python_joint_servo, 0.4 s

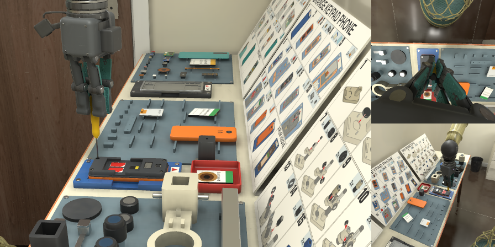R joints 123 36 45 133 -83 -56 -81, 522 -116 122, -1 0 -100, 27 96 0, 6. Torso joints 678. Base. Camera 726 -852 404, -6 92 -39, 100 7 0
arm.servo_j([2.154, 0.636, 0.794, 2.315, -1.447, -0.979, -1.415])
arm.gripper.move(0.006)
torso.move(0.678)
base.move(0.000, 0.000, 0.000)

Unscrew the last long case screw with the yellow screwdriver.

arm.servo_j([2.124, 0.658, 0.826, 2.315, -1.465, -1.010, -2.234])
arm.gripper.move(0.000)
torso.move(0.677)
